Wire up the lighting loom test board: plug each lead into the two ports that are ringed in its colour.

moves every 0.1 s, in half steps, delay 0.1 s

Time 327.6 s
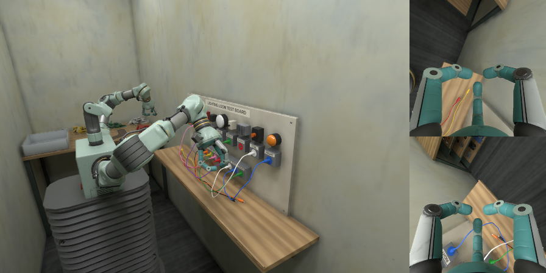C519 R510594427537581454449559563023t500480633i517510633m483510633e445568403 L397596663501581559501441581022t500519633i516490632m483490633e329568634

B500560499
B500555500
B500549500
B500543500
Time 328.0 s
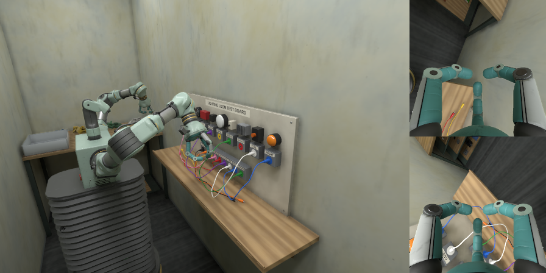C519 R499594448537581454449559563023t500480633i517510633m483510633e434568423 L386596683501581559501441581022t500519633i516490632m483490633e318568654

B500537499
B500530500
B500523500
B500516500
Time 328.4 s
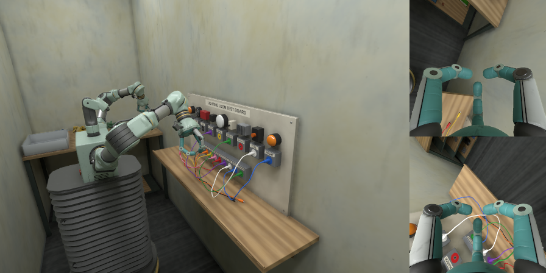C519 R492594459537581454449559563023t500480633i517510633m483510633e427568434 L379596695501581559501441581022t500519633i516490632m483490633e312568665

B500509500
hold
hold
hold
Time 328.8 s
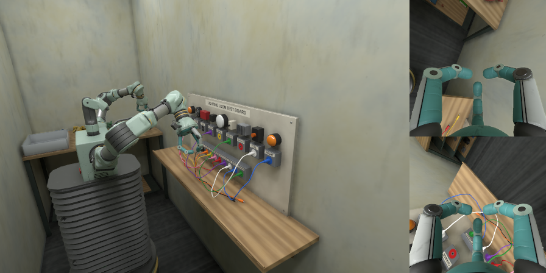C519 R492594460537581454449559563023t500480633i517510633m483510633e426568436 L379595696501581559501441581022t500519633i516490632m483490633e311568667

hold
hold
hold
hold
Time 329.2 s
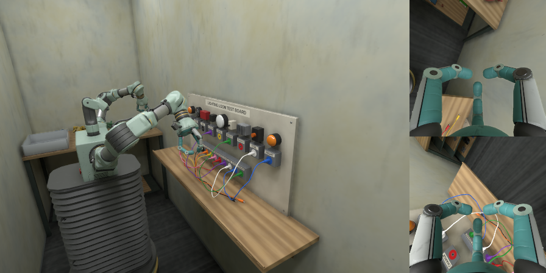C519 R492594460537581454449559563023t500480633i517510633m483510633e426568436 L379595696501581559501441581022t500519633i516490632m483490633e311568667

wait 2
R498512499
R498530499
R500560500
R502586501
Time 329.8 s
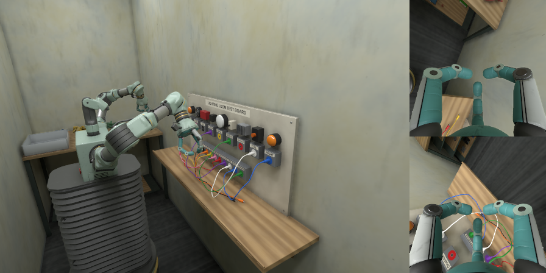C519 R492597460537581454449559563023t500480633i517510633m483510633e427569436 L378595696501581559501441581022t500519633i516490632m483490633e311568667

R503610502
R503622502
R502626501
R502626501e525590480
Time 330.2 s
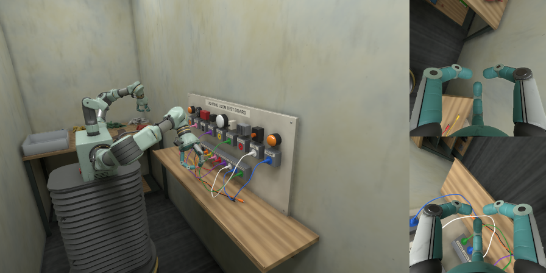C519 R493617461537581454449559563023t500480633i517510633m483510633e432584431 L379595696501581559501441581022t500519633i516490632m483490633e311568667

R500624500
R498624499
R498620499500498500500
R500614500
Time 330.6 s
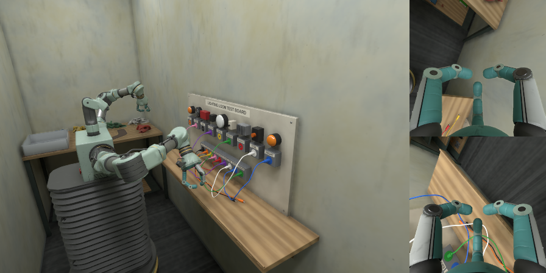C519 R493640461537581454449559563023t500480633i517510633m483510633e435599428 L379595696501581559502441581022t500519633i516490632m483490633e311568667

R509600505501494498500
R520580513501490498500
R537552523501484498500
R555526533500478500500
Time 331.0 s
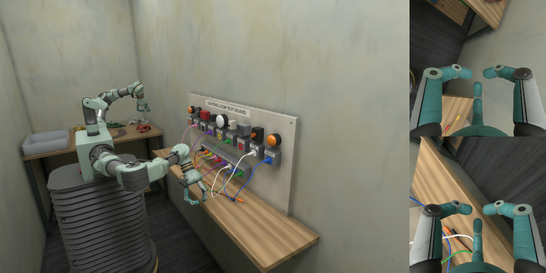C519 R496658462539581455447559561023t500480633i517510633m483510633e437604429 L379595696501581559501441581022t500519633i516490632m483490633e311568667

R566508537502474501500
R572500543502470501500
R573498541503470499500
R575498542501470498500
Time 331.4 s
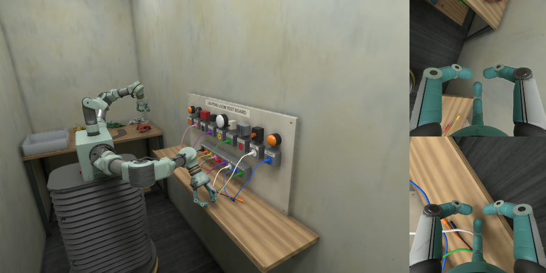C519 R508660469545581462437558552023t500480633i517510633m483510633e443602435 L379595696501581559502441581022t500519633i516490632m483490633e311568667

R575498542501470498500
R574498544501470498500
R571498542501472498500
R565498536501474498500m501500500
